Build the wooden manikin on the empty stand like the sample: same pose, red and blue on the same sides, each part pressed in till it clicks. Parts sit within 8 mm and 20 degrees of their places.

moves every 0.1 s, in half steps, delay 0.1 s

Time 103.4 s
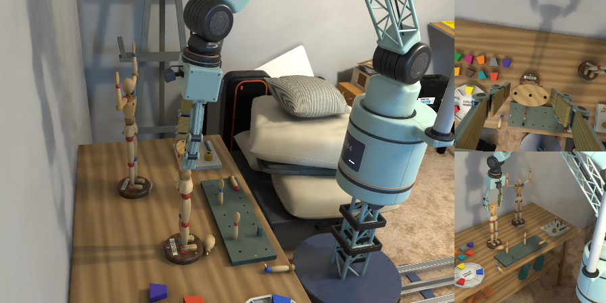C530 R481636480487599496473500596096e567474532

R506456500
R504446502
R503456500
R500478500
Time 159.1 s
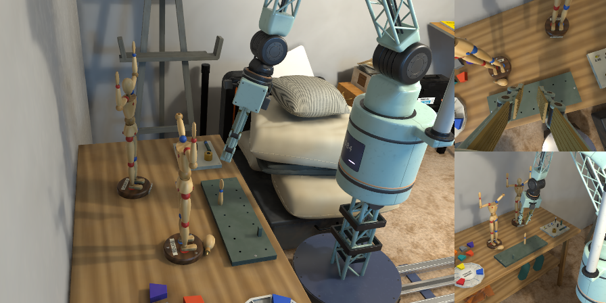C530 R511662526473596489514515598034e566468550

R501514504501496504500
R503516503501496504500
R503516506501496504500
R505532509505490509500
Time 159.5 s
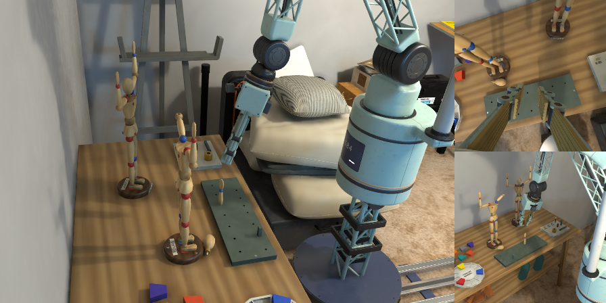C530 R512665527470595489510515598034e563470549

R507552513509482516500
R506564516513478518500
R508564514515480516500
R511570515515484511500
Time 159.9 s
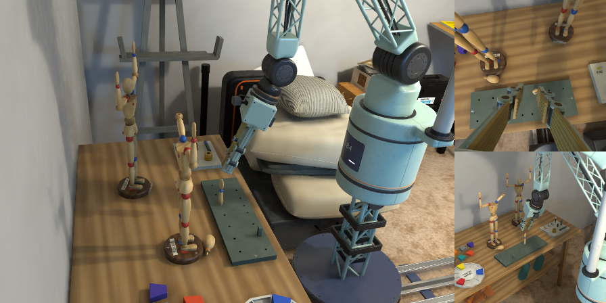C530 R513676530462592491496508600034e555479543

R509578513513492502500
R505572512509498498500
R503556506506500495500
R503534503
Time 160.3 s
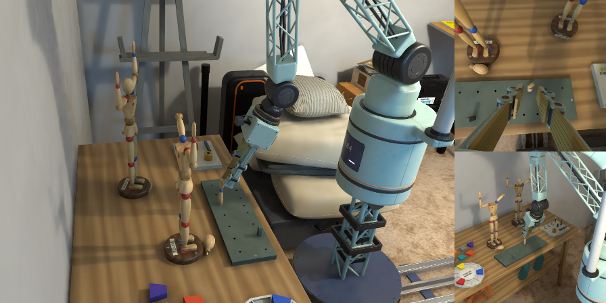C530 R514692533461592496490500599034e542495534

hold
hold
hold
R493518498
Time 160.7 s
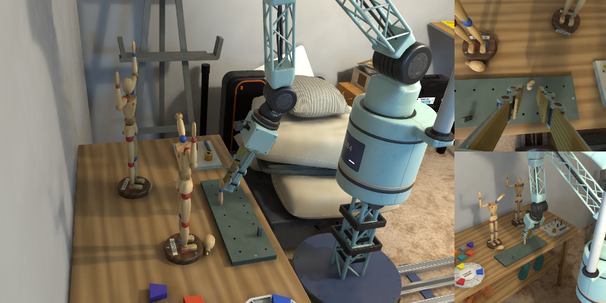C530 R515695533462592497490500600034e540499532

R489534497
R485546495499498499500
R486548497
R486544499499500501500
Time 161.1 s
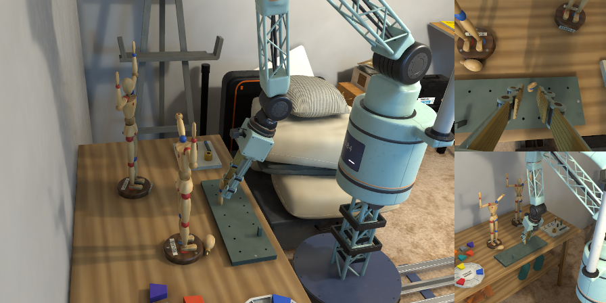C530 R512702532463593496489500599034e535505531

R492538500
R497520500
hold
hold
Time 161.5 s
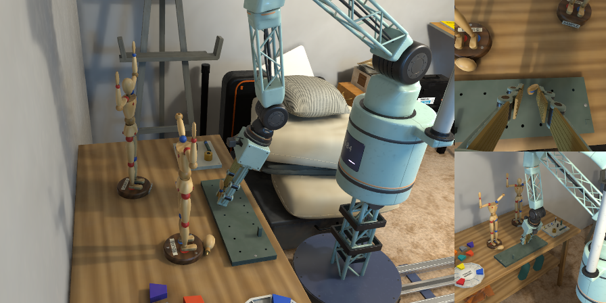C530 R510709532462593496490500599034e530513530

hold
R500500500500500500466
hold
hold
hold
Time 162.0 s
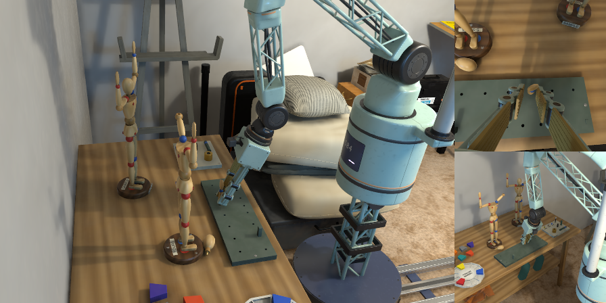C530 R511709532462592496490500599024e530513530

hold
hold
hold
hold
R500484500
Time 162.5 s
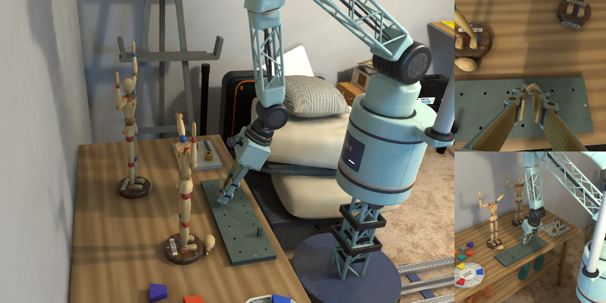C530 R511709532462592496490500599014e530513530

R499468501
R500450500497502500500
R497442497494504497500
R493424493492506497500
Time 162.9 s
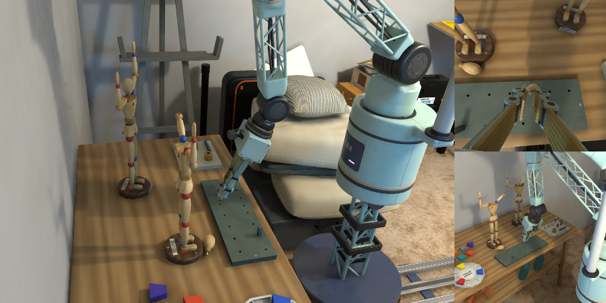C530 R510701532462592495491502600014e533507532

R486410488489508497500
R482402484487508498500
R480402481487508498500
R475404479487508498500
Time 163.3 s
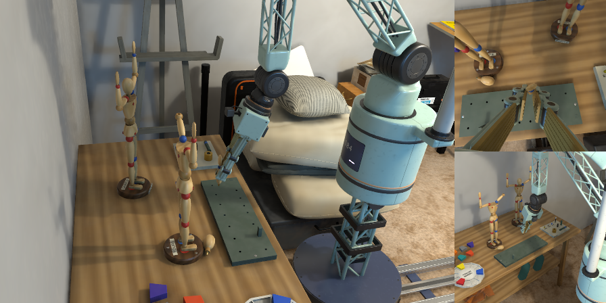C530 R507681529463592490497510599014e546488541

R474406478489506500500
R473406476489506500500
R474404475492506500500
R471406475494504500500
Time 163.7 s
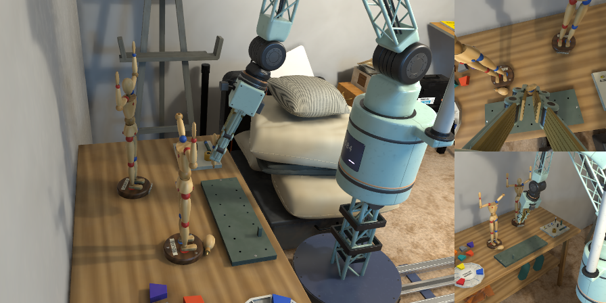C530 R502660524463592485502517598014e562471550

R469408472494504500500
R469412472496504501500
R470414473497504503500
R470416470499504501500
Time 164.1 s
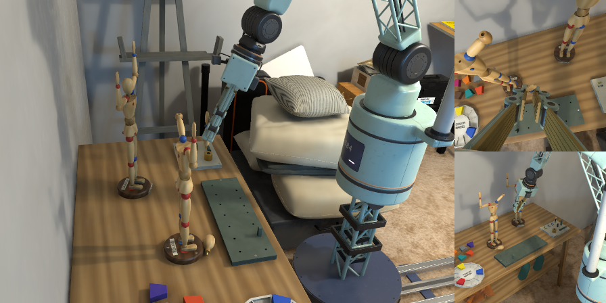C530 R496640519463592483505520598014e577460555

R469414469500506500500
R466412466501506501500
R463410466504506502500
R460412466507508502500
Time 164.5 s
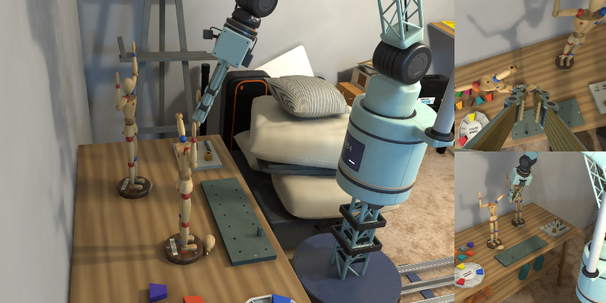C530 R489621512463592486510519598014e588454557

R459416464510510502500
R458430463514514503500
R459446464518516502500
R469480472520514501500
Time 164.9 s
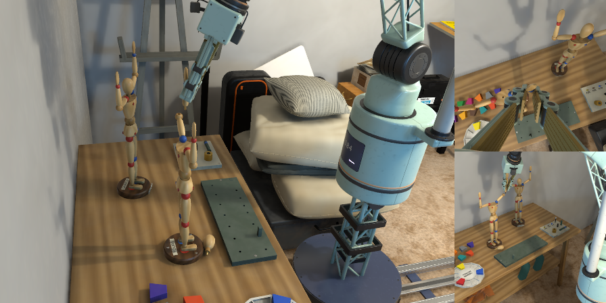C530 R480604504462593497518511598014e593453555

R484510485518510499500
R493518495
R499510499504502502500
hold
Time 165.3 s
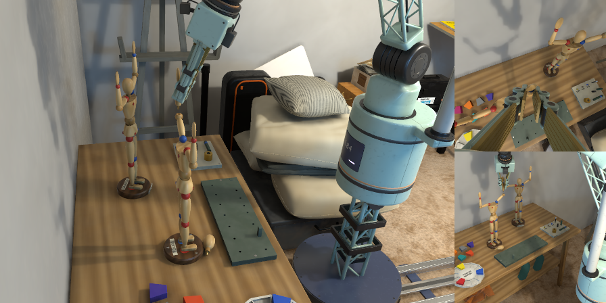C530 R477604501463593509525500597014e588457546

R500502500
hold
hold
R501504499496500498500
